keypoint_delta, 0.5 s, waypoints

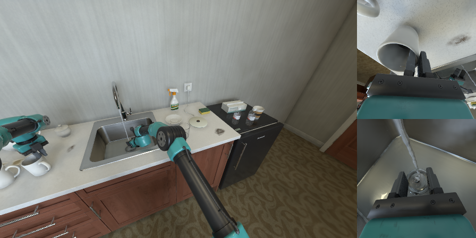R -385 701 720, -75 50 43, 50 0 87, 44. L -731 520 436, 0 100 -1, 35 1 94, 10. Camera 1521, 0 55 83, 100 0 0

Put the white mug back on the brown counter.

R485525502499499499498499500 L500500500509500525491500476
